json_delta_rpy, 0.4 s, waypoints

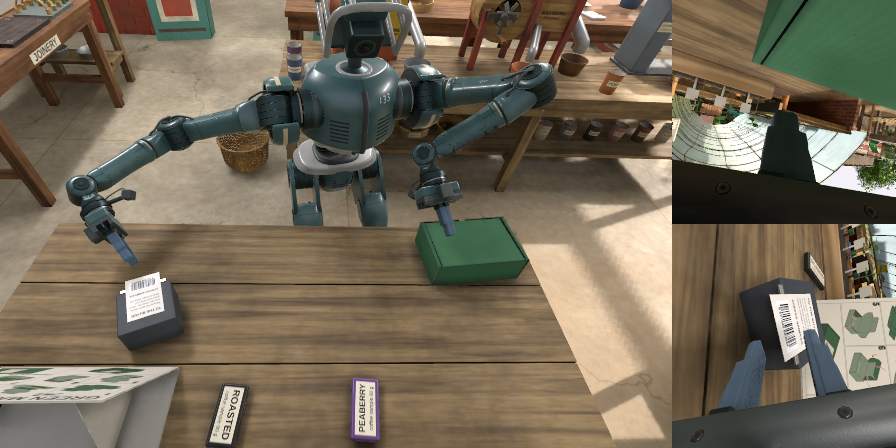R 322 -636 105, 80 44 -42, 44 5 90, 36. L 458 137 147, 87 3 -49, -6 100 -4, 0. Base. Camera 966 -340 828, -64 22 -73, 27 96 5

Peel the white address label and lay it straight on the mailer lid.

{"right": {"position": {"x": 39.4, "y": 15.5, "z": -23.2}, "rotation": {"roll": 0.0, "pitch": 0.0, "yaw": 0.5}}, "left": {"position": {"x": 0.2, "y": -0.1, "z": -0.1}, "rotation": {"roll": 0.0, "pitch": 0.1, "yaw": 0.0}}, "base": {"forward": 0.1, "left": -0.3, "turn_left": 0.0}}
